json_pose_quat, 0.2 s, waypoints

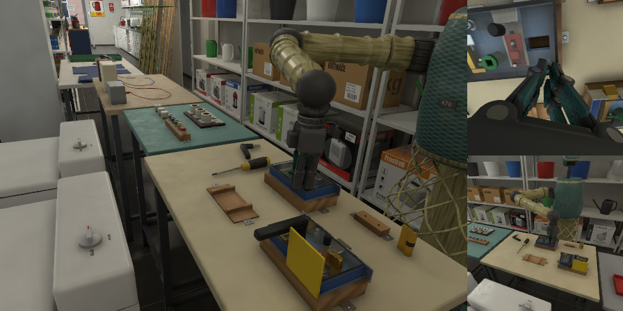R 764 51 78, 2 -1 -100, 36 93 0, 8. Camera 1216 625 452, -38 -83 -40, -91 41 2
{"arm": {"position": [0.764, 0.051, 0.078], "rotation": [0.010, 0.181, 0.983, -0.002], "gripper": 0.008}}

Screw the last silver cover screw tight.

{"arm": {"position": [0.761, 0.045, 0.079], "rotation": [0.009, 0.391, 0.920, -0.004], "gripper": 0.000}}
